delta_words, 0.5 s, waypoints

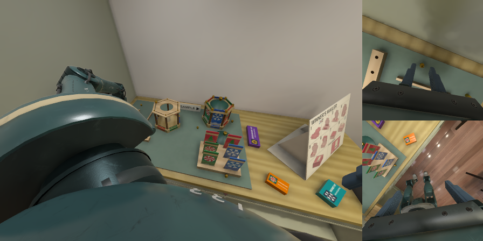R 307 197 25, 0 100 0, 67 0 -74, 110. L -401 540 611, -21 98 2, 8 0 100, 34. Base. Head 48 44. Camera 595, 0 69 72, 100 0 0

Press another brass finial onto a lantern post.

R right 0 L left 3 down 29 near 1 close 7 B500500500 E499500
